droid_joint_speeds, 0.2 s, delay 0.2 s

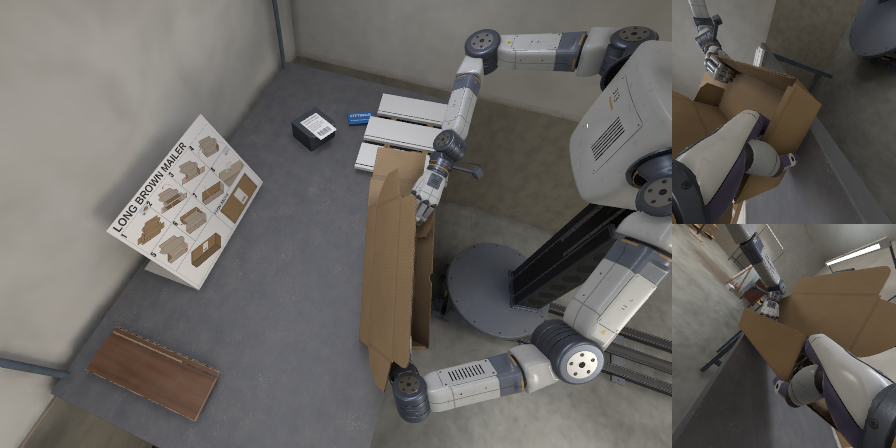R joints 72 21 -102 99 24 -14 37, 489 145 133, 28 41 -87, 12 88 46, 11, tips 18 39 121, 19 64 124, 4 66 123, -12 68 122, -28 67 109. L joints 27 47 -10 49 99 -88 -140, 533 469 31, 49 -20 -85, 23 97 -10, 5, tips 22 -35 126, 20 -55 122, 4 -55 122, -12 -56 120, -27 -60 109. Torso joints 749. Base. Camera 610 689 982, 10 -49 -86, -98 -20 0

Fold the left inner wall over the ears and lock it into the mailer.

[0.62, -0.40, -0.53, -0.04, 0.83, -0.11, -0.02, 0.97, 0.013, -0.047, 0.015, -0.001, 0.014, 0.006, 0.001, 0.009, 0.003, -0.002, -0.005, -0.002, 0.000, 0.000, 0.000, -0.05, 0.01, 0.01, 0.10, 0.01, 0.03, 0.06, 1.00, 0.000, 0.000, 0.000, 0.000, 0.000, 0.000, 0.000, 0.000, 0.000, 0.000, 0.000, 0.000, 0.000, 0.000, 0.000, 0.001, 0.000, 0.000, 0.00]
